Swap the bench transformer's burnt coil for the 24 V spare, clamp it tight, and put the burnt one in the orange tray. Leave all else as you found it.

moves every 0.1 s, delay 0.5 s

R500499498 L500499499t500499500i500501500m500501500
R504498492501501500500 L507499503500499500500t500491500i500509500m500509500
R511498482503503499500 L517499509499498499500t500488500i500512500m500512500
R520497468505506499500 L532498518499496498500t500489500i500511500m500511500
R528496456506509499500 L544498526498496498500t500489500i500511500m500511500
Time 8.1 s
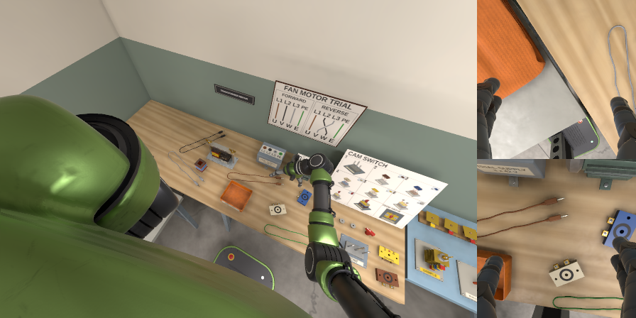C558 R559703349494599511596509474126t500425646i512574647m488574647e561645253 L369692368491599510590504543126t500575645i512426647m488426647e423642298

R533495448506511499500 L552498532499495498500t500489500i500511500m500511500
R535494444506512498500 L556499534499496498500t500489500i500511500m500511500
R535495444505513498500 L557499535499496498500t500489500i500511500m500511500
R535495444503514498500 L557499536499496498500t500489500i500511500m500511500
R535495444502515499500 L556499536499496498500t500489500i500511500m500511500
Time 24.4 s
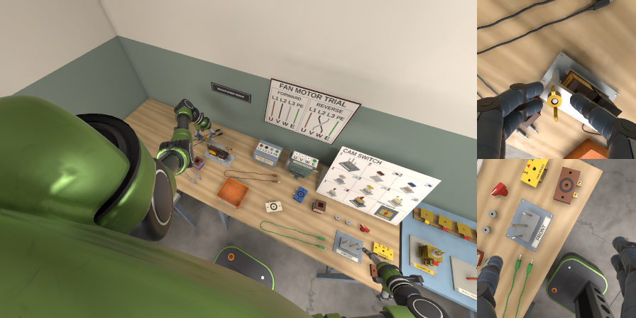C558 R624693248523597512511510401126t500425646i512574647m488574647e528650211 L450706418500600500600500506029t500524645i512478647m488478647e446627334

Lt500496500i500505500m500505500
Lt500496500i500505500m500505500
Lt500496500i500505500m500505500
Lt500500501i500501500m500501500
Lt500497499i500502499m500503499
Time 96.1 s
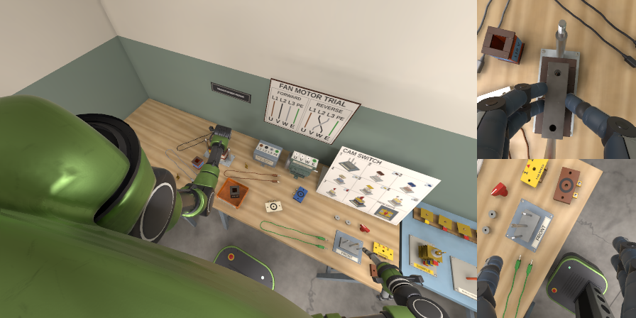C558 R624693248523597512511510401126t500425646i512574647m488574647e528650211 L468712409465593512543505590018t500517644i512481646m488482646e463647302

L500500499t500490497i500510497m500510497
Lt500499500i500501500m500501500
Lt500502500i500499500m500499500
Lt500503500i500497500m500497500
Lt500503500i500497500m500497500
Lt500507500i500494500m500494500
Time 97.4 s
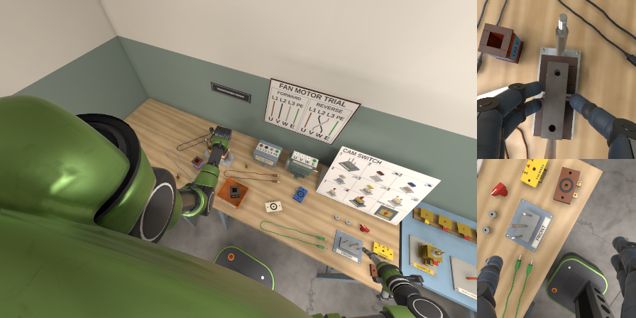C558 R624693249523597512511510401126t500425646i512574647m488574647e528650211 L468714409465593512543505590035t500526645i512474647m488474647e463647302

L499482498500503500500
L498475494498507499500t500502500m500498500
L496475487496513497500
L495482480495518496500
L493491475494521495500
L492500470494523495500
L491506468494523495500
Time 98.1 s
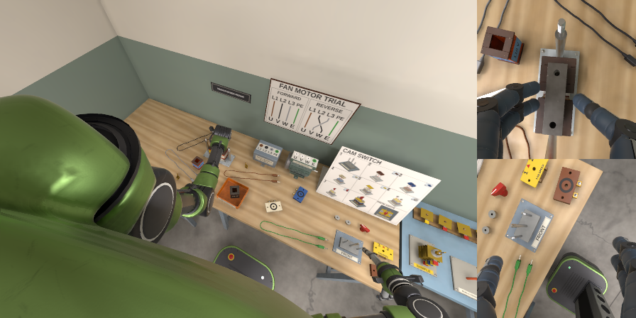C558 R624694248523597512511510401126t500425646i512574647m488574647e528650211 L468709408465593513546505588040t500529646i512472647m488472647e463648301

L492510467494523495500
L492513466493523495500
L492516465493523495500
L491519465493523495500
L491521466493523495500
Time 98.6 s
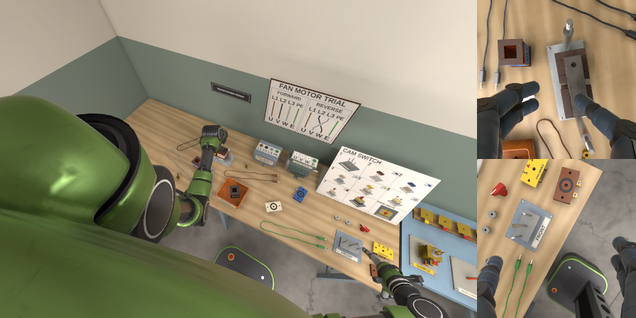C558 R624693249523597512511510401126t500425646i512574647m488574647e528650211 L466706400474596514569508572041t500529646i512472647m488472647e459650294

L491523466493523495500
L491525467494522495500
L491527468494522495500
L492529470494522496500
L493530473493522496500
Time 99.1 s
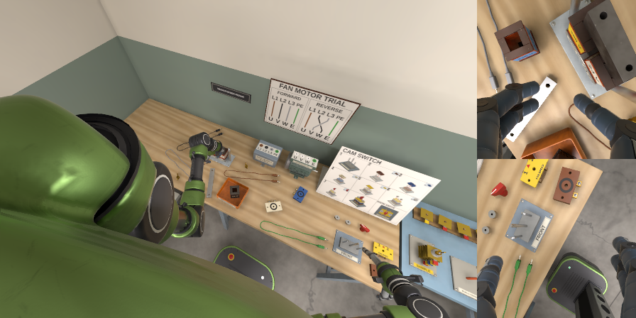C558 R624694249523597512511510401126t500425646i512574647m488574647e528650211 L462714384487599511591508541041t500529646i512472647m488472647e456652284

L495528479494519496500
L496523486495515497500
L498516493497510498500
hold
hold
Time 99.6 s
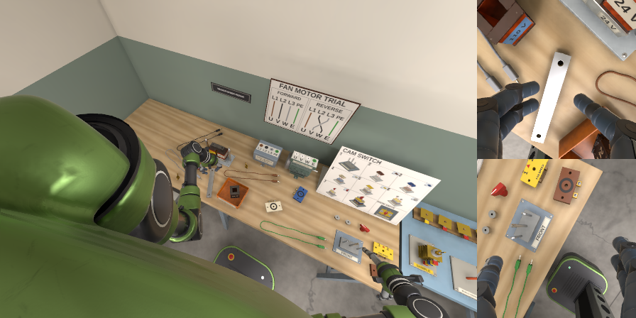C558 R624694249523597512511510401126t500425646i512574647m488574647e528650211 L459724371496600505599504511041t500529646i512472647m488472647e455653282

hold
hold
L499506499500499500500
L499513499500498500500
L499517499
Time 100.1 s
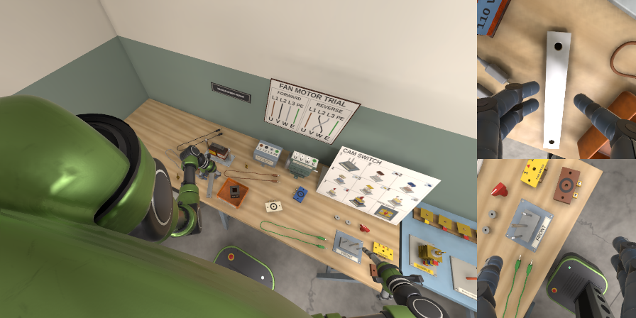C558 R624693249523597512511510401126t500425646i512574647m488574647e528650211 L458732367500600500600500493041t500529646i512472647m488472647e454652286

L499515499
L500509499
L500504499
hold
Lt500496500i500504500m500504500
Lt500489500i500511500m500511500
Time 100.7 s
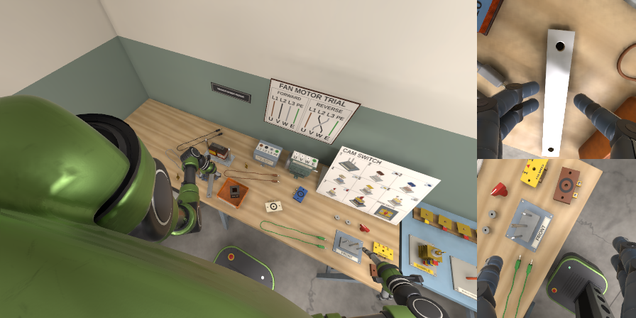C558 R624694249523597512511510401126t500425646i512574647m488574647e528650211 L458737367500600500600500495041t500529646i512472647m488472647e454652288

L500500499500499500500t500491498i500507499m500507499
Lt500482494i500514496m500514496
Lt500478490i500518493m500518493
Li500517494m500517494
Li500517494m500517494
hold
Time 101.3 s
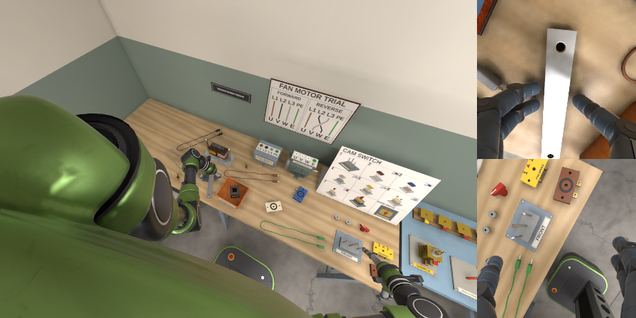C558 R624694249523597512511510401126t500425646i512574647m488574647e528650211 L458738367500600500600500495034t500526646i512475647m488475647e454652289

hold
L500488500500497500500
L500475503500494500500
L501462510500488500500
L502455517500483500500
L503454525499479500500
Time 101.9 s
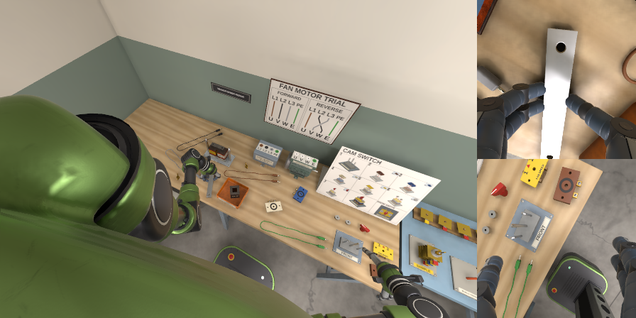C558 R624693249523597512511510401126t500425646i512574647m488574647e528650211 L458739367500600500600500495022t500519644i512480646m488480646e454652288

L504455530499477500500
L504458533499477500500
L504461534499477500500
L504464534499477500500
L504465535499477500500
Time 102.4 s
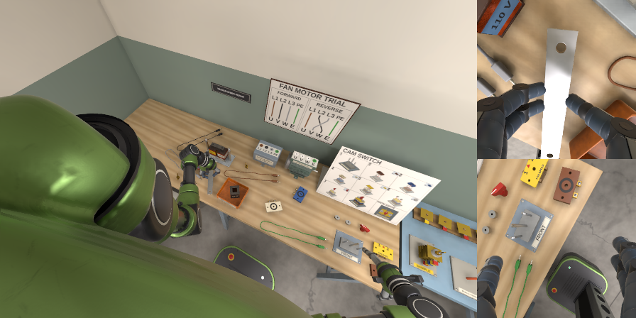C558 R624693249523597512511510401126t500425646i512574647m488574647e528650211 L458726371500600500599500511022t500519644i512480646m488480646e454652286

L504468535500477500500
L504470535500478500500
L504474535500477500500
L505477534499477500500
L504482532499477500500
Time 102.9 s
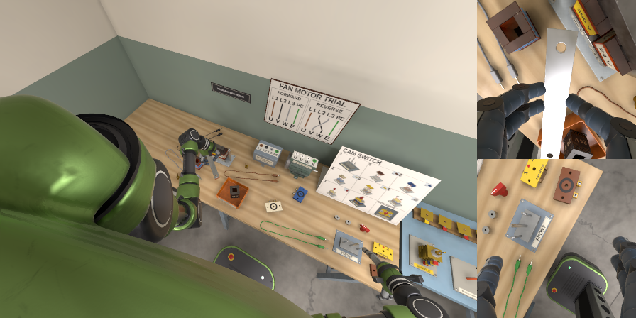C558 R624693249523597512512510401126t500425646i512574647m488574647e528650211 L460710385500600497590501544022t500519644i512480646m488480646e454650294

L504487530500478500500
L503496526500479500500t500482493i500517494
L503504521500481500500
L501512513500485500500
L501514506500490500500
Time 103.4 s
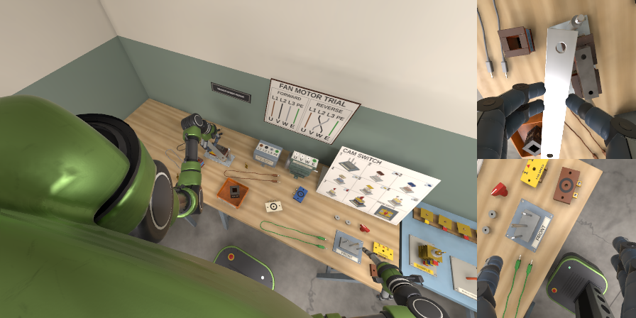C558 R624693249523597512511510401126t500425646i512574647m488574647e528650211 L462698401501600496570502572022t500519644i512480646m488480646e455646305

L500511500
hold
hold
L500499499
hold
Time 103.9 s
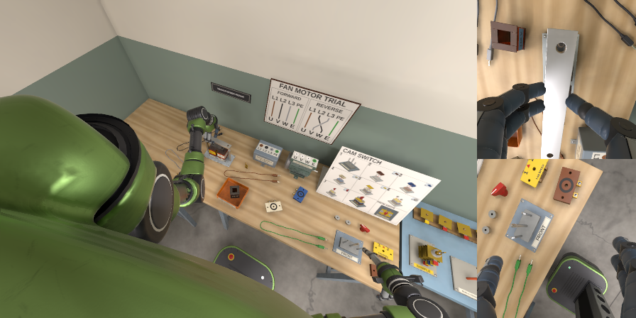C558 R624693248523597512511510401126t500425646i512574647m488574647e528650211 L463698411502600496548503588022t500519644i512480646m488480646e455644311

hold
hold
hold
L500499498500500501500
L500500498
L500502498
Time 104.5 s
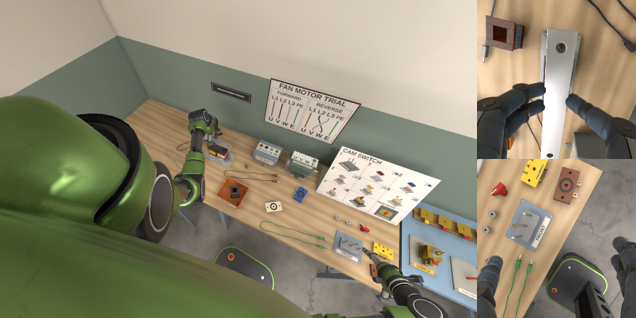C558 R624693248523597512511510401126t500425646i512574647m488574647e528650211 L463701411502600496545503589022t500519644i512480646m488480646e456644311

L500504499
L500505499
L500505499
L500504499
L500505499
L500505498
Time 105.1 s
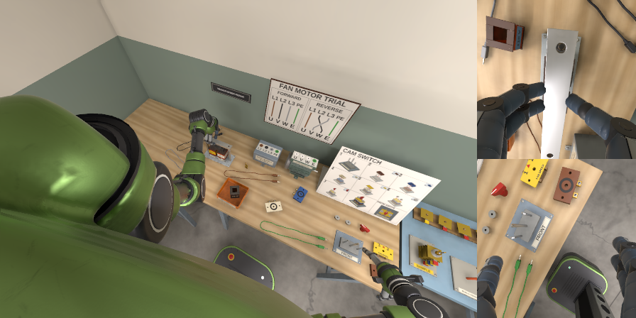C558 R624693248523597512511510401126t500425646i512574647m488574647e528650211 L463703411501600496545503589022t500519644i512480646m488480646e456644311

L500505498
L500504498
L500505499
L500505499
L500505499
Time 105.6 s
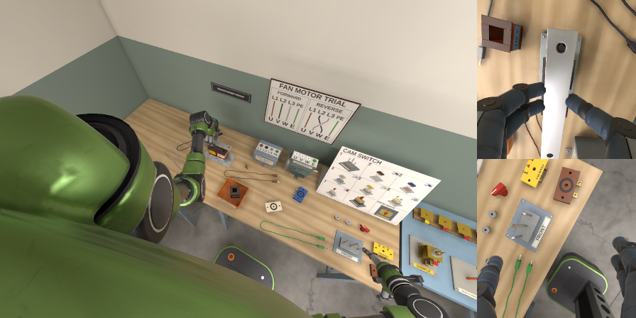C558 R624693248523597512511510401126t500425646i512574647m488574647e528650211 L463705411501600496545503589022t500519644i512480646m488480646e456644311

L500505499
L500505499
L500504499
hold
Lt500482494m500518494
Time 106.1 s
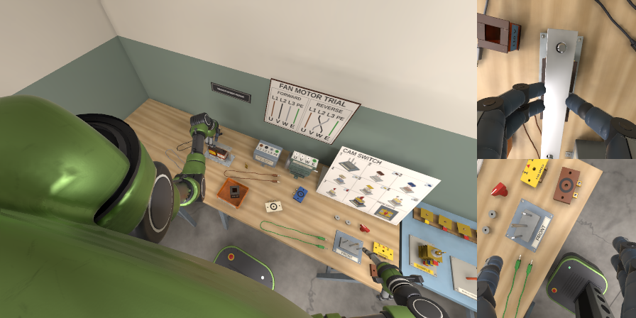C558 R624693248523597512511510401126t500425646i512574647m488574647e528650211 L463708411501600496545503589022t500519644i512480646m488480646e456644311

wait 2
Lt500491497i500509497m500509497
Lt500500499i500501500m500500499
Lt500501500i500499500m500498500
Lt500502500i500497500m500497500
Lt500503500i500496500m500497500
